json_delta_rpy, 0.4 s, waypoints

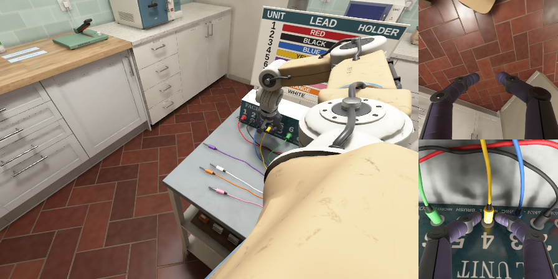R 218 -725 49, 0 -45 -89, 100 -1 0, 20, tips 0 -18 145, 0 18 146. L 325 293 188, 8 5 -100, -51 86 0, 25, tips 0 21 146, 0 -20 147. Base. Head -55 44. Camera 65 -70 590, 41 -59 -70, -82 -57 0

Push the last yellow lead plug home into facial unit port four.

{"right": {"position": {"x": 0.3, "y": 2.4, "z": -2.3}, "grip": 0.17, "thumb": {"thumb_x": 0.0, "thumb_y": -1.0, "thumb_z": 0.7}, "index": {"index_x": 0.0, "index_y": 1.3, "index_z": 0.0}}, "left": {"position": {"x": -0.1, "y": 0.9, "z": -0.3}, "index": {"index_x": 0.0, "index_y": -0.1, "index_z": 0.0}}, "base": {"forward": 0.0, "left": 0.1, "turn_left": 0.0}, "head": {"pan": 0.1, "tilt": 0.0}}
